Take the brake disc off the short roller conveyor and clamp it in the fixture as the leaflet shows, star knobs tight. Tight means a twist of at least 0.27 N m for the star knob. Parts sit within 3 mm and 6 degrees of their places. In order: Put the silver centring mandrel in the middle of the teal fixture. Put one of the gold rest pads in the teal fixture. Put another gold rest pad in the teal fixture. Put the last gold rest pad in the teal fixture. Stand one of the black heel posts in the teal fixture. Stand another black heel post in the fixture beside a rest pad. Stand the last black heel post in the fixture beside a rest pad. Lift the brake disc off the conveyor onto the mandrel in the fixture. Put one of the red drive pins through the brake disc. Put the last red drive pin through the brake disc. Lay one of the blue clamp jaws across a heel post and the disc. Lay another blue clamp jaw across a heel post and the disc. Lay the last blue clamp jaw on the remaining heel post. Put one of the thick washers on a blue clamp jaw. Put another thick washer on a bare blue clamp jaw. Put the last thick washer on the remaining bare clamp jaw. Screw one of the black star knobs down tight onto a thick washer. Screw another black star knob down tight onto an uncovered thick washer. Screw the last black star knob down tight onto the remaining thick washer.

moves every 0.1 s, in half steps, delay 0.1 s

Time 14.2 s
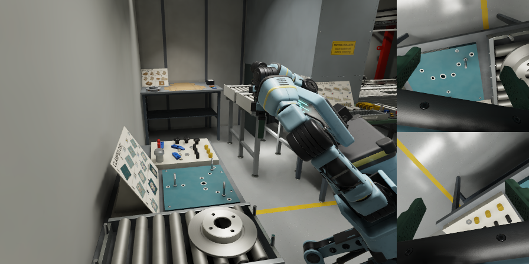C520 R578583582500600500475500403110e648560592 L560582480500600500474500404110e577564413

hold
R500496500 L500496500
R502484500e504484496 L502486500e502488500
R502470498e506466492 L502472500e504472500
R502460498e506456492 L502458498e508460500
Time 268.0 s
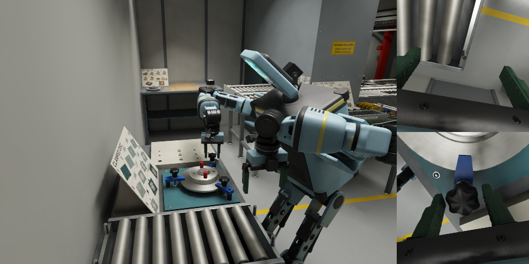C520 R514635534499600499400499508045e509571611 L548606415500600500599500517110e618556382

hold
hold
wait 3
R500500500500546500500
R500500500500592500500e500494498
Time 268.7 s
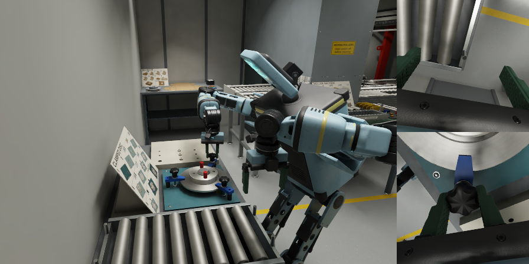C520 R514635534499600499401499513038e509571611 L548606415500600500599500517110e618556382

R500500500500606500500
R500500500500608498500
R500500500500610498500e498496498
R500500498500608500500
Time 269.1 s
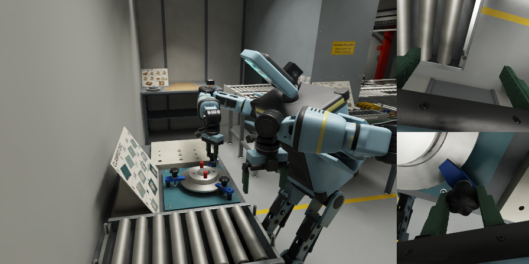C520 R513635534498600500442499581038e509571611 L548606415500600500599500517110e618556382

R502500498498606500500e500494500
R502500498498608498500
R502500498498608498500e502492500 Le502500500
R502500498498608500500
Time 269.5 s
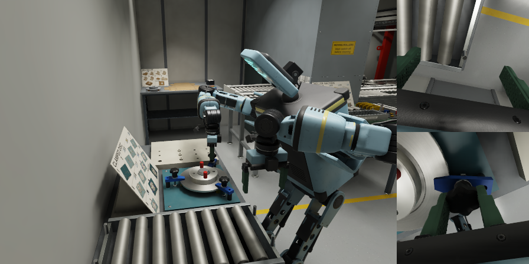C520 R513635535498600500520500598038e509569610 L548606415500600500599500517110e618556382

R502500498498608500500
R502500498498608500500e502492502
R500500498498606500500
R500500496498608500500
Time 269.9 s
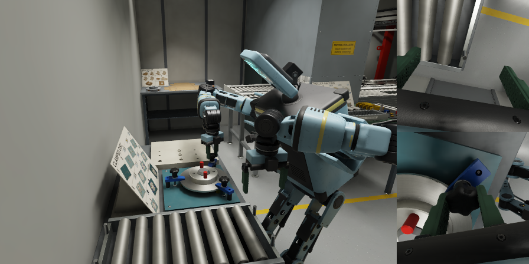C520 R514635535499600501586501552038e509568610 L548606415500600500599500517110e618556382

R500498496498610500500e502492502
R500498496498608500500
R500498496498608502500
R500498496498608502500e502492502
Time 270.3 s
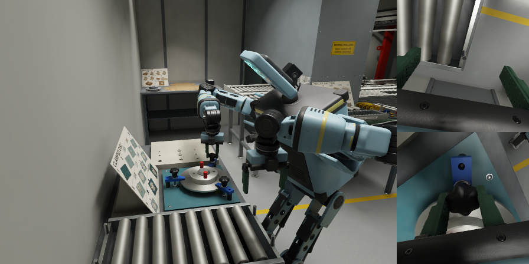C520 R514635535499600501592501462038e509567610 L548606415500600500599500517110e618556382

R500498496498608502500 Le500496500
R498498496498608502500
R498498498498606502500
R498498498498608502500
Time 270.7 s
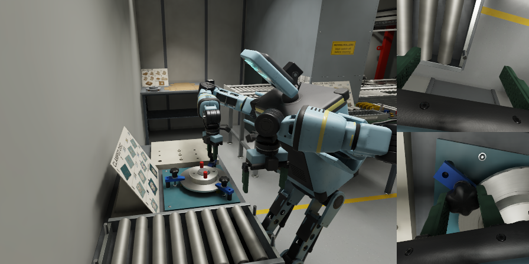C520 R514635535500600500535500406038e509565610 L548606415500600500599500517110e618556382

R498498498500610502500e500496500
R498498498500608502500
R498498498500608502500e502488498
R498498498500610502500
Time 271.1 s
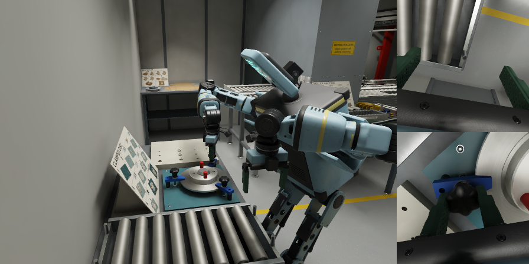C520 R514635534499600500464500407038e509565610 L548606415500600500599500517110e618555382

R498498500500608502500e502492498
R498498500500600502500
R498498500500562500500
hold
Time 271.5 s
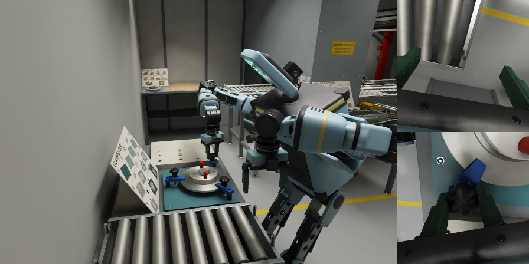C520 R514635534499600499410499457038e510563610 L548606415500600500599500517110e618555382

hold
hold
R500498500500500502514
hold
hold
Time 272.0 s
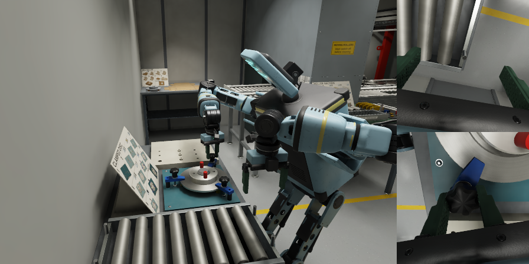C520 R514635534499600499408499461038e510563610 L548606415500600500599500517110e618556382

R500500500
R500500500500476500500e502494498
R500500500500434500500
R500500500502404500500
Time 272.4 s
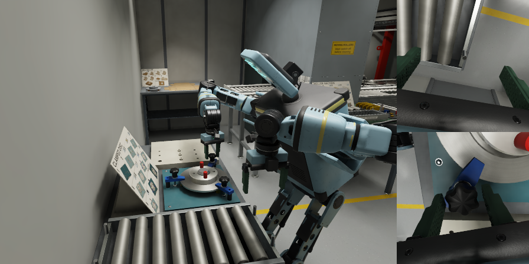C520 R514635534498600499415498448052e510563610 L548606415500600500599500517110e618556382

R500500500502396500500e496508500
R500502500500394500500
R500500500500396500500e500502502
R500502502500396500500
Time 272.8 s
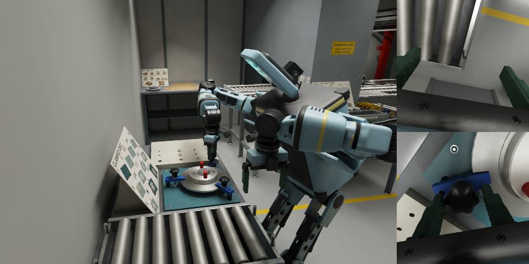C520 R513635534498600499468499405052e510564610 L548606415500600500599500517110e618555382

R500498500500394500500
R500500500500394500500e500500498
R500500500500396502500
R500500500500396502500
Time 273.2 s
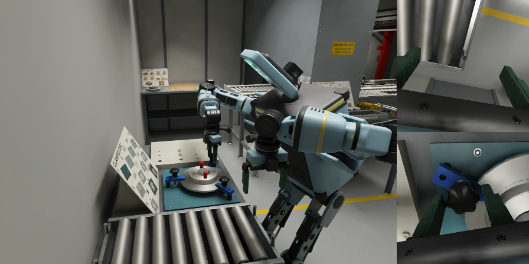C520 R514635534499600499554500416052e509565610 L548606415500600500599500517110e618556382

R500500500502394500500
R500500500502394500500e498504498
R500500500500396500500
R500500500500396500500e500502502
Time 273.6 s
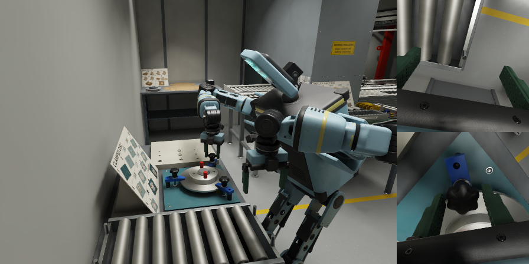C520 R514635534499600500598501481052e509567610 L548606415500600500599500517110e618556382

R500500500500394500500
R500500500500396502500
R500500500500396502500e500502500
R500500500500396500500
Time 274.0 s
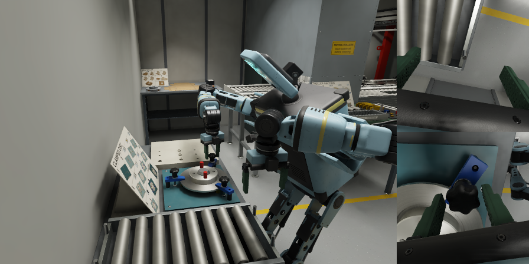C520 R514635534499600500587501549052e509568610 L548606415500600500599500517110e618556382

R500500500500394500500
R500500500500394500500e500502500
R500500500500396502500
R500500500500394502500
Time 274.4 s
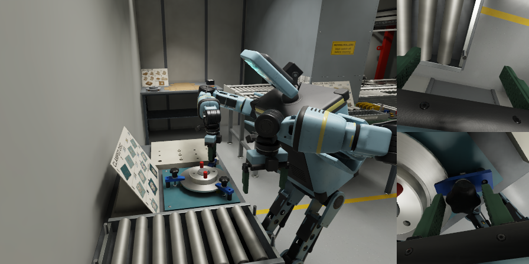C520 R514635534499600499525501597052e509569611 L548606415500600500599500517110e618556382

R500502500502394500500e496506500
R500500500500396500500
R500500500500396500500e498500500
R500500500500420500500
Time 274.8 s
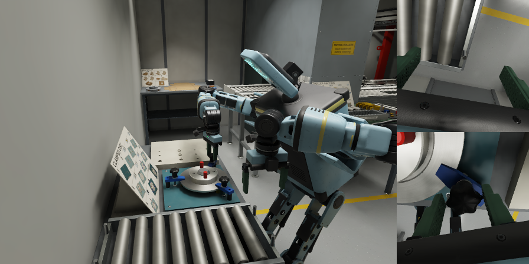C520 R514635534499600500447500585052e509570611 L548606415500600500599500517110e618556382

R500498498500462500500
R500500500
hold
hold
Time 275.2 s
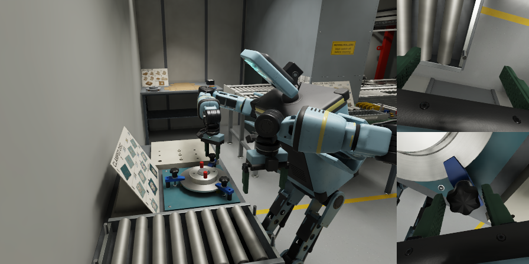C520 R514635534499600500420499560052e509570611 L548606415500600500599500517110e618556382

R500500500500500500473
hold
hold
hold
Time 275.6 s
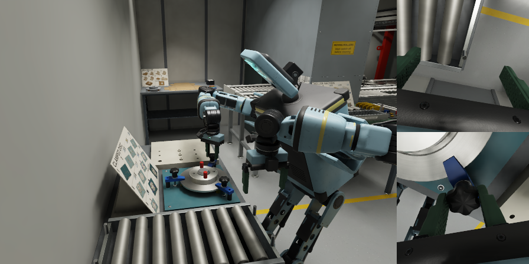C520 R514635534499600500420499560038e509570611 L548606415500600500599500517110e618556382

R500500500500524500500
R500500500500568500500
R500500500500596500500e500496500
R500500498500604500500
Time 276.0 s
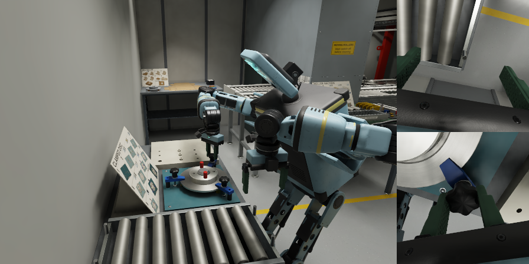C520 R513635534499600500445499583038e509570611 L548606415500600500599500517110e618556382

R502500498500604500500e500492498
R502500498498604500500
R502500498498606500500e502492500 Le500498502
R502500498500606500500
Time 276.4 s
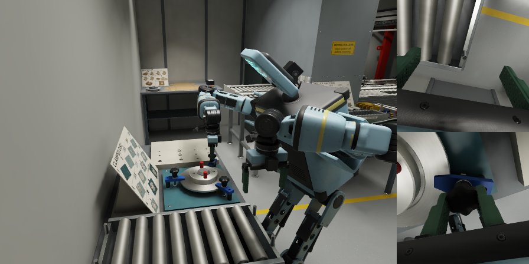C520 R513635535499600500522500598038e509569610 L548606415500600500599500517110e618555382

R502500498498604500500
R502500498498604500500e502494500
R500500498498604500500
R500500496498606500500e502490500
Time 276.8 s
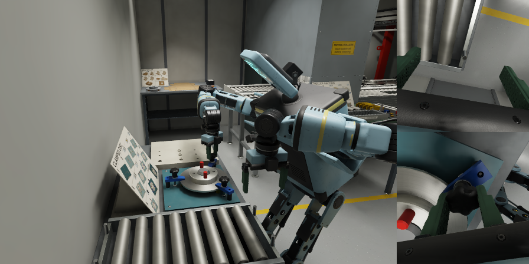C520 R514635535499600500579501561038e509568610 L548606415500600500599500517110e618555382

R500500496498606500500
R500500496498604500500
R500500496498606500500
R500500496498606500500e502490500
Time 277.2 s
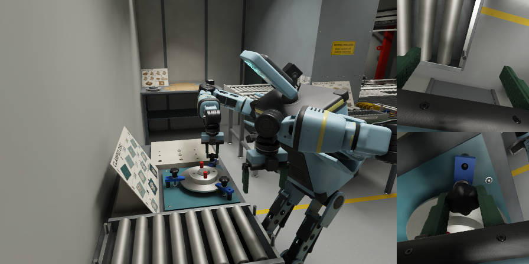C520 R514635535499600500597501475038e509567610 L548606415500600500599500517110e618556382

R500500496498604500500
R498500496498604500500
R498500498498606500500e502496500
R498500498498606500500
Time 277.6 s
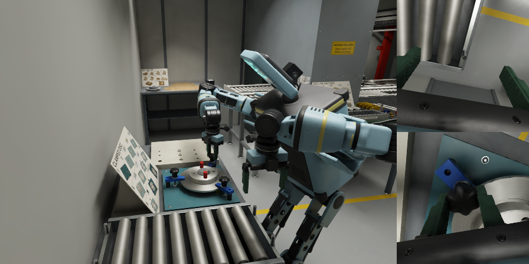C520 R514635535499600500558501418038e509566610 L548606415500600500599500517110e618555382

R498500498498606502500
R498500498498606502500e502492498
R498500498498604500500
R498500498498604500500
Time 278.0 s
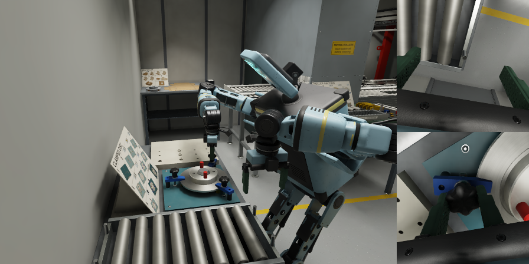C520 R514635535499600500481500402038e509564610 L548606415500600500599500517110e618555382

R498500498500604502500e500494498
R498500498500606500500
R498500500500582500500e502492500
R498500500500538502500
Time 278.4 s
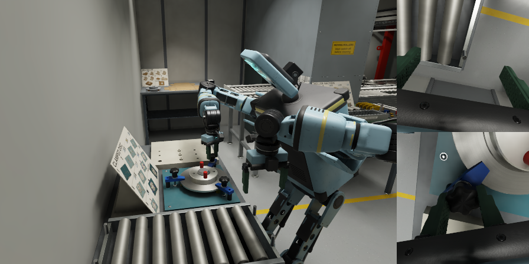C520 R514635534499600500416499446038e510564609 L548606415500600500599500517110e618555382

hold
hold
R500500500500500500514
hold
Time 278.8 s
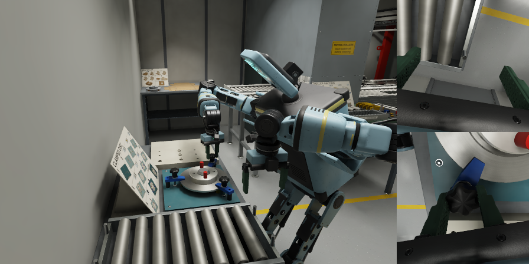C520 R514635534499600500408499461038e510563609 L548606415500600500599500517110e618555382

hold
R500500500
R500500500500492502500
R500500500500454502500
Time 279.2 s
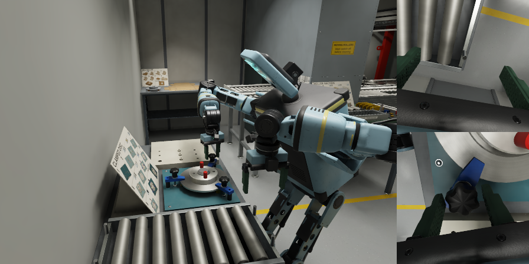C520 R514635534499600500408499460052e510563609 L548606415500600500599500517110e618555382

R500500500500416500500e500502502
R500500500500400500500
R500500500500396500500
R500500500500394500500e500504502
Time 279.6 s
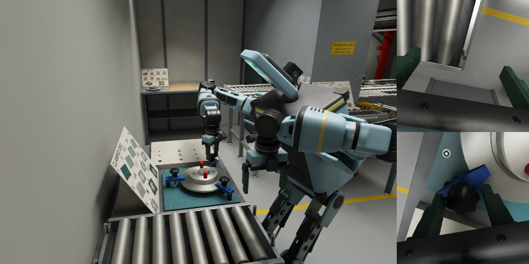C520 R514635534498600500449499414052e510564610 L548606415500600500599500517110e618555382

R500500500500396500500
R500500500500396500500
R500500500500396500500e500502500
R500500500502396502500
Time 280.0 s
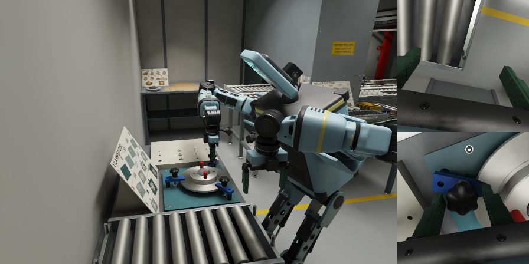C520 R514635534499600499517499402052e509566610 L548606415500600500599500517110e618555382

R500500500500396502500
R500500500500394500500e498508502
R500500500500396500500 Le500496500
R498500500500396500500e500502498
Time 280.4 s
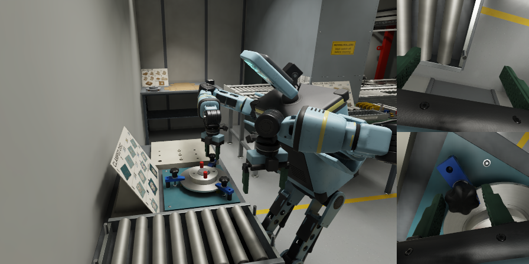C520 R514635534499600499583501444052e509567610 L548606415500600500598500517110e618555382

R500504502502396500500
R500496498500394502500
R502500500500394500500e500500500
R500500500500396500500
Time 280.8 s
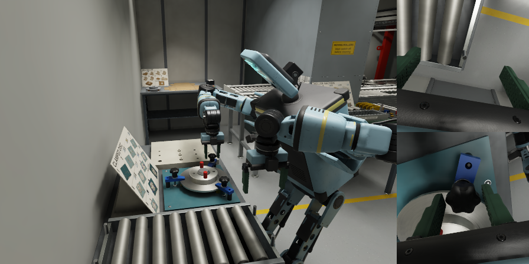C520 R514635534499600500595501532052e509568610 L548606415500600500599500517110e618555382

R500500500500398502500
R500502500500396502500e498508500
R500500500500394500500
R500500500500394500500e498502500
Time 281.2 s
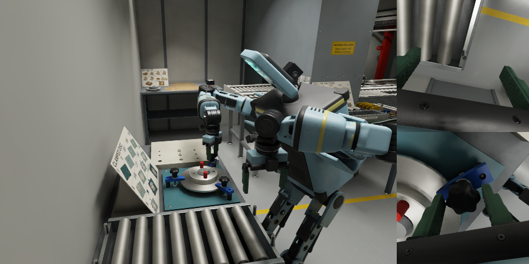C520 R514635534499600499553501585052e509569610 L548606415500600500599500517110e618555382

R500502500500394500500
R500498500500396502500
R500500500500396502500e498502500
R500500500500396500500
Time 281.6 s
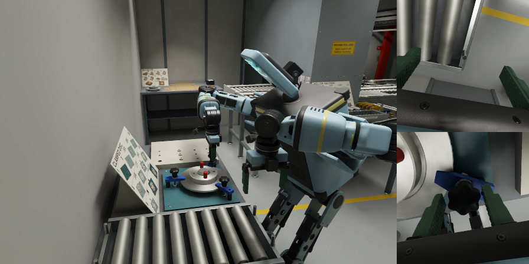C520 R514635534499600499475500597052e509570611 L548606415500600500599500517110e618555382

R500500500500402500500
R498500500500440500500e500498500
R500500500500480500500
hold
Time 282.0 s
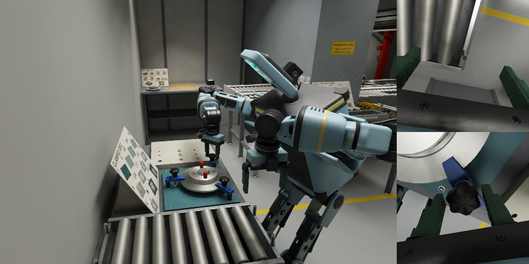C520 R514636534499600500421499561052e509571611 L548606415500600500599500517110e618555382

hold
R500500500500502500473
hold
hold
